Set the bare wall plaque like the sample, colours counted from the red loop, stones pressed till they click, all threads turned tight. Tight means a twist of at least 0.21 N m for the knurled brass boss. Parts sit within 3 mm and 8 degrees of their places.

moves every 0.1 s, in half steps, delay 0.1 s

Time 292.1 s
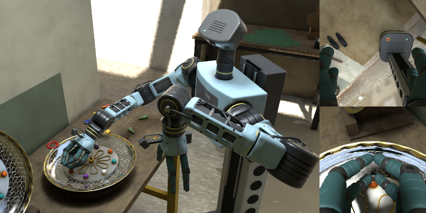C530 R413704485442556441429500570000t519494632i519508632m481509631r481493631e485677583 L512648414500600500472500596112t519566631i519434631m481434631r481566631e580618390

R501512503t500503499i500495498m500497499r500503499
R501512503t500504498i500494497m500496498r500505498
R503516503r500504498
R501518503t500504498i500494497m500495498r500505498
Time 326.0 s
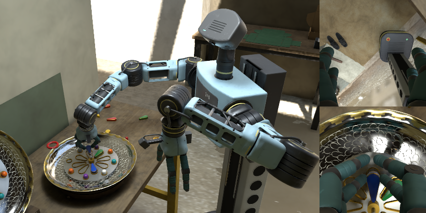C530 R424705521485591540594500535001t519490629i519507628m481518631r481484631e472641563 L512648414500600500472500596112t519566631i519434631m481434631r481566631e580618390

hold
Rt500498501i500502501m500490497r500509497
Rt500494502i500507503m500496499r500503499
Rt500495502
R502498505t500499500i500501500m500491497r500509497
R501498507t500505498i500493497m500486495r500514495
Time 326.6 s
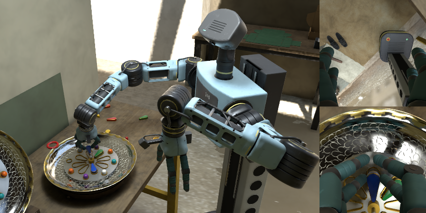C530 R424705520485591539594500535006t519487630i519510629m481518631r481483631e472641563 L512648414500600500472500596112t519566631i519434631m481434631r481566631e580618390

Ri500492496r500514494
hold
Rm500486495
hold
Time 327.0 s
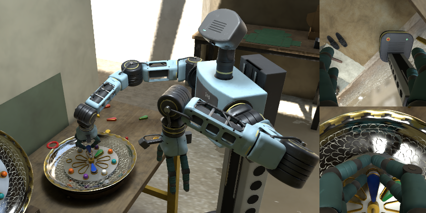C530 R424705521485591539594500535000t519491628i519505627m481518631r481484631e472641564 L512648414500600500472500596112t519566631i519434631m481434631r481566631e580618390

Rt500496502i500507503m500495499r500504499
Rt500495502i500508503m500496499r500503499
R501506503t500497501i500505502m500494498r500506498
R501516503501500498500t500503499i500497499m500488496r500512496
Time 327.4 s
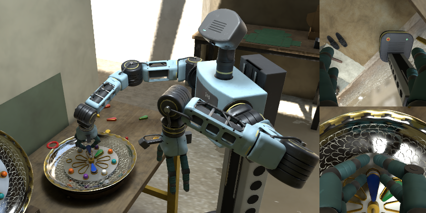C530 R424705521485591539594500535006t519487630i519510629m481518631r481483631e472641564 L512648414500600500472500596112t519566631i519434631m481434631r481566631e580618390

R499524502t500506498i500492497m500486495r500514495
R499524502t500505498m500486495
R502520501
R501514503
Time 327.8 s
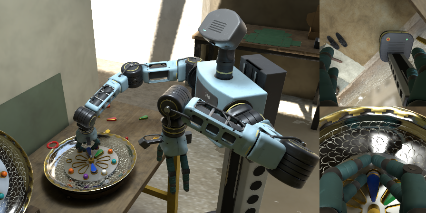C530 R424709521486591540594499535000t519492628i519505627m481518631r481484631e472642562 L512648414500600500472500596112t519566631i519434631m481434631r481566631e580618390

R503508503t500495501i500506502m500495498r500504498
Rt500494502i500507503m500496499r500503499
Rt500497501i500505502m500494498r500506498
Rt500503500i500497499m500488496r500512496
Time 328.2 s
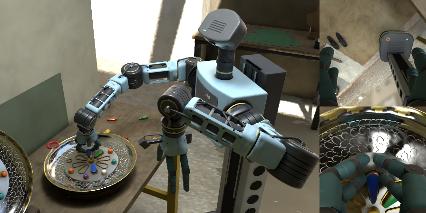C530 R424710521486591540594499535006t519487629i519509629m481518631r481483631e472643562 L512648414500600500472500596112t519566631i519434631m481434631r481566631e580618390

Rt500506498i500492497m500486495r500515495
hold
Ri500496498
Rt500500499i500500499m500488495r500512495
Rt500493502i500508502m500496498r500503498
Rt500486503i500517504m500505500r500494500
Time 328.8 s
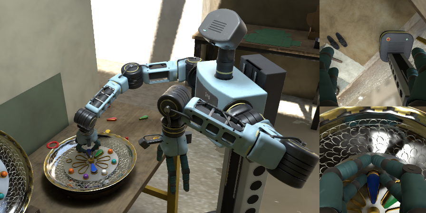C530 R424710521486591540594499535000t519491628i519505627m481518631r481484631e472643562 L512648414500600500472500596112t519566631i519434631m481434631r481566631e580618390

Rt500484503i500519504m500508501r500491501
Rm500508501r500491501
Rr500494500
Rm500502500r500498500
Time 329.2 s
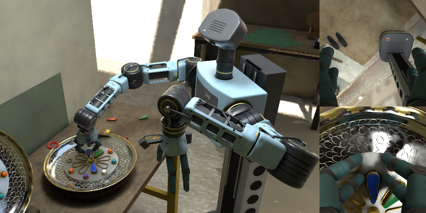C530 R424710521486591540594499535030t519476631i519522631m481524631r481477631e472643562 L512648414500600500472500596112t519566631i519434631m481434631r481566631e580618390

hold
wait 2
R501484503t500499500i500502500m500501500r500499500
R501466507
R507446535500508500500
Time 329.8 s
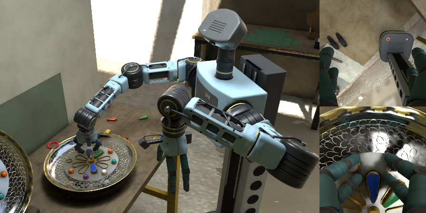C530 R424709521486591540594499535036t519474631i519526631m481526631r481474631e472643562 L512648414500600500472500596112t519566631i519434631m481434631r481566631e580618390

R514434571500516500500
R524440614500526500500e504466606 Le497498501
R530456647500536500500e514474629
R535480666500542500500e524482635
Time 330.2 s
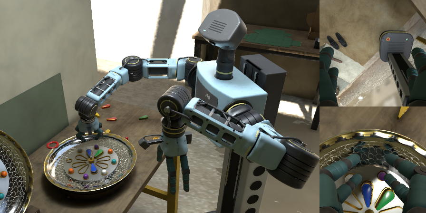C530 R426700532489591541596500527037t519473631i519527631m481526631r481474631e472639572 L512648414500600500472500596112t519566631i519434631m481434631r481566631e580618390

R537500673501546498500
R537522673501548498500
R538542669501548498500
R536566658501546498500
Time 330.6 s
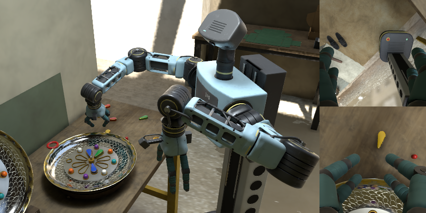C530 R431700558498591542600500503037t519473631i519527631m481526631r481474631e477637593 L512648414500600500472500596112t519566631i519434631m481434631r481566631e580618390

R531584639501542498500
R524588603501532498500
R517578568500520500500
R511552537
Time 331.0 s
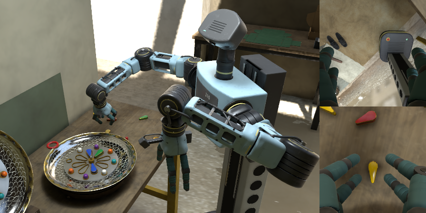C530 R436713579508591541598499482037t519473631i519527631m481526631r481474631e484641607 L512648414500600500472500596112t519566631i519434631m481434631r481566631e580618390

hold
R504510506502502501500
hold
R502500501
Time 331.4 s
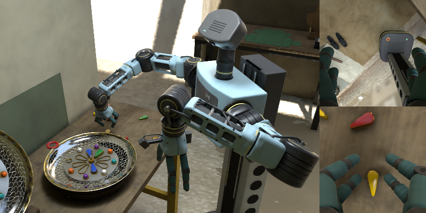C530 R437718582509591541598500479037t519473631i519527631m481526631r481474631e485644609 L512648414500600500472500596112t519566631i519434631m481434631r481566631e580618390

hold
hold
hold
R503498499
R501498498
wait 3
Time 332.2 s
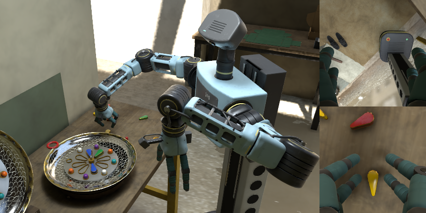C530 R437718582509591541598500479037t519473631i519527631m481526631r481474631e485644608 L512648414500600500472500596112t519566631i519434631m481434631r481566631e580618390

hold
R501518498500498500500t500502499i500497499m500496499r500503499
R502534496499494502500t500506499i500491498m500491498r500509498
R502542496t500502500i500497500m500497500r500503500
R503538499t500505499i500493498m500493498r500507498e492506488
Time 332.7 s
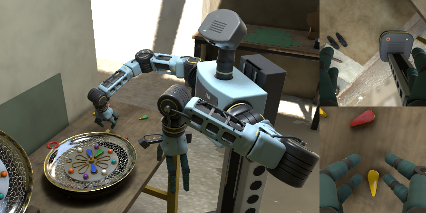C530 R436720581509591541598500480033t519475630i519524631m481524631r481476630e485645608 L512648414500600500472500596112t519566631i519434631m481434631r481566631e580618390

R502524501t500499501i500502501m500503501r500498501e493500491
R502512501e496500494
Rm500504501
hold
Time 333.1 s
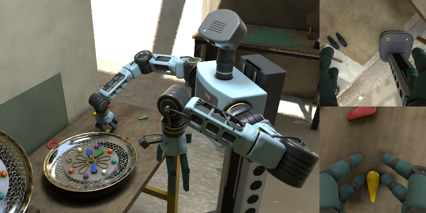C530 R436725581508591541598500481029t519477631i519522630m481522631r481479630e484645607 L512648414500600500472500596112t519566631i519434631m481434631r481566631e580618390

hold
hold
R502502501500502500500t500506500i500495500m500495500r500505500
R502502501501504498500
R502502501t500506500i500495500
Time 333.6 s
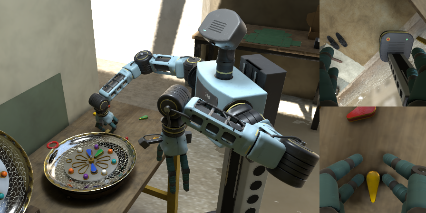C530 R436725581508591541598500481026t519479631i519522631m481522631r481479631e484645607 L512648414500600500472500596112t519566631i519434631m481434631r481566631e580618390

Rt500505500i500495500m500495500r500505500
Ri500495500m500495500r500505500
Rt500502499i500498499m500498499r500502499
Rt500504498i500495498m500494498r500506498
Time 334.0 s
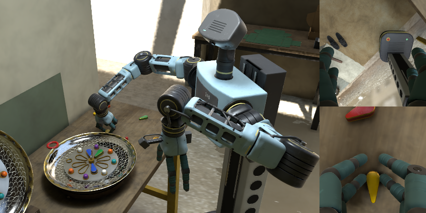C530 R436725581509591542598500480015t519485631i519516631m481518631r481482632e484646606 L512648414500600500472500596112t519566631i519434631m481434631r481566631e580618390

Rt500507497i500491496m500488495r500512495
R502500501t500508496i500488495m500485494r500515494
Rt500505498m500486495
R502498501i500495498
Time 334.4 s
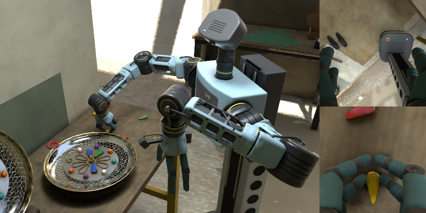C530 R436725581509591542598499480000t519492628i519507627m481517631r481483631e484646606 L512648414500600500472500596112t519566631i519434631m481434631r481566631e580618390

R502486501
R503466499500502500500t500495502i500507503m500496499r500504499
R505430489499512502500i500508503m500497499r500503499
R509396473499524502500t500497501i500505502m500494498r500506498
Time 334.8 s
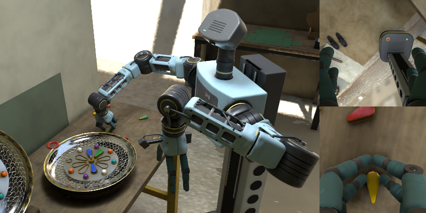C530 R437723581509591541598500479002t519490629i519508628m481518631r481483631e484645607 L512648414500600500472500596112t519566631i519434631m481434631r481566631e580618390

R513372447500540500500t500503499i500496499m500488496r500512496
R518364419500552500500t500506498i500492497m500486495r500514495
R523378386501560498500t500505498m500486495e462464439 Le497498501
R528402360501564498500e456462417
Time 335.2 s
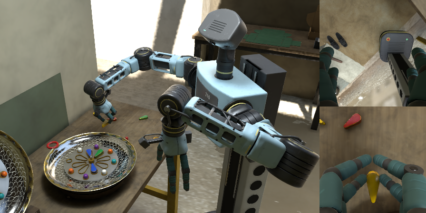C530 R439704572517591538591500459000t519492628i519507628m481518631r481483631e483641606 L512648414500600500472500596112t519566631i519434631m481434631r481566631e580618390

R532436340501568498500e453470398
R534464328501570498500t500495502i500506502m500495499r500504499e457484389
R535492322500570500500t500494502i500508502m500497499r500503499e462504383
R534514319498568499500t500496501i500505501m500494498r500506498e470516379
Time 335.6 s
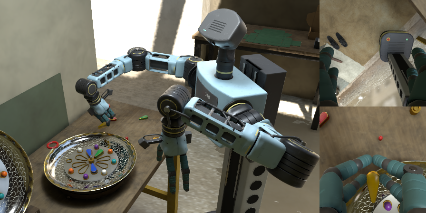C530 R443694548530591530571500429001t519490629i519508628m481518631r481483631e476636592 L512648414500600500472500596112t519566631i519434631m481434631r481566631e580618390

R534534324498564499500t500503499i500497499m500488496r500512496e479528379
R532548334498558499500t500506498i500492497m500486495r500514495e489534385
R528552360498546499500e495536396
R521550392497534501500e501532418
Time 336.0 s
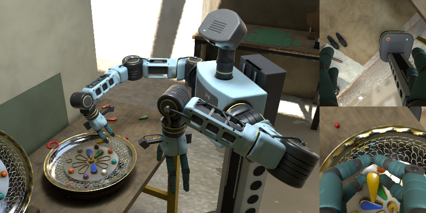C530 R448699520538590519544500410000t519492628i519507627m481518631r481483631e472639574 L512648414500600500472500596112t519566631i519434631m481434631r481566631e580618390

R515538433
R510526465t500498501i500502501m500490497r500510497
Rt500494502i500508503m500497499r500503499
Rt500495502
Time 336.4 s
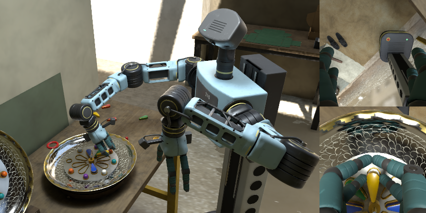C530 R450705509540591514534500406000t519491628i519507627m481518631r481483631e472643563 L512648414500600500472500596112t519566631i519434631m481434631r481566631e580618390

R502502501t500499500i500501500m500491497r500509497
Rt500505498i500492497m500486495r500515495
hold
Rm500486495
